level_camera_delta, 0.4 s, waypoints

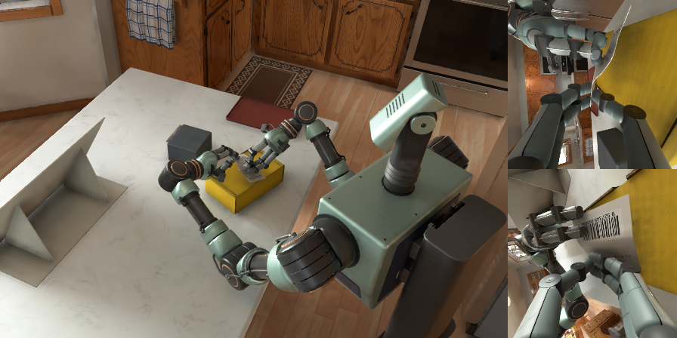R 32 1030 1142, -70 56 -44, 47 83 29, 0, tips 0 -6 145, 12 3 146, -12 3 146. L -21 1029 1176, 67 29 69, -20 96 -21, 0, tips 0 7 145, 12 -6 146, -12 -6 147. Base. Camera 2073, 3 67 74, 100 -4 0

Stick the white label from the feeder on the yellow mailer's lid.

R502527502500500500500t500501499i500499499m500499500 L502503502500500500500t500491496i500507497m500510496 B500500500
